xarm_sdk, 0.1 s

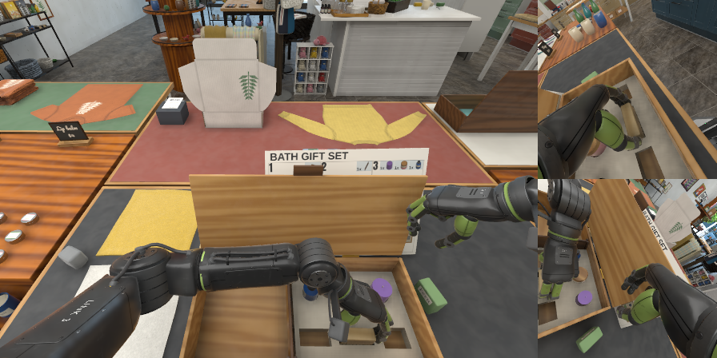R 382 -311 232, 1 1 -100, 71 70 1, 30, tips 15 24 124, 24 70 126, 6 69 125, -10 40 66, -21 39 59. L 261 -187 55, -23 1 -97, 0 100 1, 64, tips 14 -7 125, 24 -86 126, 7 -86 125, -10 -43 56, -22 -42 51. Base. Head 0 43. Camera 105 -3 640, 73 0 -68, 0 -100 0
right.set_servo_cartesian([381.6, -311.3, 232.0, 179.4, 0.1, 134.7])
right.set_gripper_position(270)
right.move_thumb(14.8, 24.1, 124.5)
right.move_index(24.1, 69.8, 125.5)
right.move_middle(6.4, 69.4, 125.5)
right.move_ring(-9.7, 40.0, 65.6)
right.move_little(-21.1, 39.0, 59.2)
left.set_servo_cartesian([261.5, -187.0, 54.6, 179.6, -13.1, -179.9])
left.set_gripper_position(569)
left.move_thumb(14.4, -6.7, 124.6)
left.move_index(24.1, -85.8, 125.7)
left.move_middle(7.1, -86.3, 125.2)
left.move_ring(-9.8, -42.8, 55.7)
left.move_little(-22.0, -41.9, 51.1)
base.move(0.0, 0.0, 0.0)
head.move(0.0, 42.9)

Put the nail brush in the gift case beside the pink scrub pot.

right.set_servo_cartesian([381.5, -311.3, 232.1, 179.4, 0.1, 134.8])
right.set_gripper_position(272)
right.move_thumb(14.8, 23.5, 124.8)
right.move_index(24.1, 69.7, 125.6)
right.move_middle(6.4, 69.3, 125.5)
right.move_ring(-9.7, 40.0, 65.7)
right.move_little(-20.9, 39.5, 58.6)
left.set_servo_cartesian([261.2, -186.8, 54.1, 179.6, -13.1, -179.9])
left.set_gripper_position(441)
left.move_thumb(15.4, -20.7, 123.6)
left.move_index(23.1, -79.8, 125.7)
left.move_middle(6.1, -79.3, 124.2)
left.move_ring(-10.0, -42.1, 56.2)
left.move_little(-21.6, -41.9, 51.3)
base.move(0.1, 0.0, 0.0)
